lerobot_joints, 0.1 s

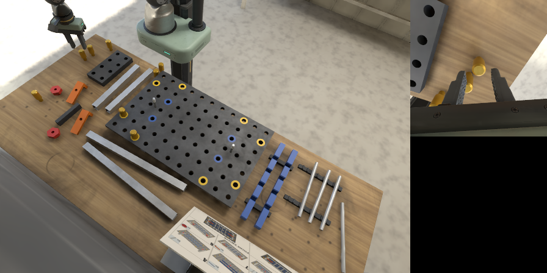R joints 27 16 4 126 -1 38 -52, 400 -159 82, 0 0 -100, 49 -87 0, 38. Torso joints 520. Base. Camera 837 715 807, -44 -21 -87, -54 84 7
{"j1.pos": 27.1, "j2.pos": 16.1, "j3.pos": 3.7, "j4.pos": 125.8, "j5.pos": -1.4, "j6.pos": 38.2, "j7.pos": -52.1, "grip.pos": 34, "t1.pos": 520.1, "forward.pos": 0.0, "left.pos": 0.0, "turn_left.pos": 0.0}

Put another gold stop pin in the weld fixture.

{"j1.pos": 26.9, "j2.pos": 18.8, "j3.pos": 3.5, "j4.pos": 126.5, "j5.pos": -1.8, "j6.pos": 34.7, "j7.pos": -51.8, "grip.pos": 34, "t1.pos": 520.0, "forward.pos": 0.0, "left.pos": 0.0, "turn_left.pos": 0.0}
